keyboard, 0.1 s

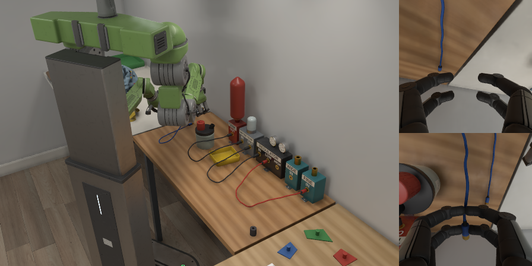R -52 935 1790, -1 98 22, -65 -17 74, 0, tips 19 -7 130, 18 6 129, -18 11 128, -18 -12 129. L -227 954 1865, 29 81 51, -84 -3 54, 39, tips 18 28 131, 18 -28 130, -18 -28 131, -18 28 130. Base. Camera 1061, -2 51 86, 100 5 0

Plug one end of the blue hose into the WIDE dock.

R> d3 r15 s7 i7 L> d25 f2 w3 k2 l1
